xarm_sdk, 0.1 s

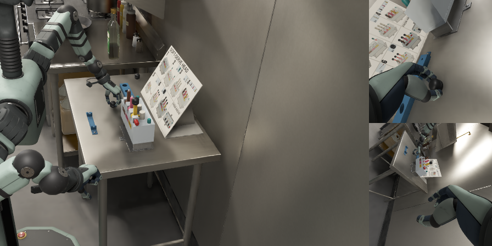R 341 -382 1118, 34 16 -93, 30 91 27, 28, tips 13 11 104, 13 67 106, 5 37 62, -8 34 55. L 364 481 872, 0 0 -100, -96 29 0, 24, tips 12 -18 105, 20 -56 106, 6 -55 106, -8 -34 55. Base. Camera 434 -1265 1954, 14 82 -56, 99 -10 10
right.set_servo_cartesian([341.4, -382.5, 1118.1, 163.5, 15.2, 157.1])
right.set_gripper_position(297)
right.move_thumb(12.5, 11.3, 104.4)
right.move_index(12.7, 67.4, 105.7)
right.move_middle(4.8, 36.7, 62.1)
right.move_ring(-8.3, 33.7, 55.3)
left.set_servo_cartesian([364.4, 481.2, 872.0, 179.9, -0.3, -106.8])
left.set_gripper_position(258)
left.move_thumb(12.3, -18.5, 104.6)
left.move_index(20.3, -55.7, 105.8)
left.move_middle(5.6, -55.4, 105.8)
left.move_ring(-8.3, -34.1, 55.2)
base.move(0.0, 0.0, 0.0)

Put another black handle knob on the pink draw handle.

right.set_servo_cartesian([341.2, -382.5, 1118.2, 163.5, 15.2, 157.1])
right.set_gripper_position(304)
right.move_thumb(12.5, 10.9, 104.4)
right.move_index(12.7, 66.7, 105.3)
right.move_middle(4.8, 37.1, 61.5)
right.move_ring(-8.3, 33.9, 55.1)
left.set_servo_cartesian([364.1, 481.6, 871.9, 179.9, -0.3, -106.8])
left.set_gripper_position(92)
left.move_thumb(13.8, -30.9, 101.6)
left.move_index(19.3, -50.8, 103.8)
left.move_middle(5.1, -51.1, 103.3)
left.move_ring(-8.3, -34.1, 53.2)
base.move(0.0, 0.2, 0.0)
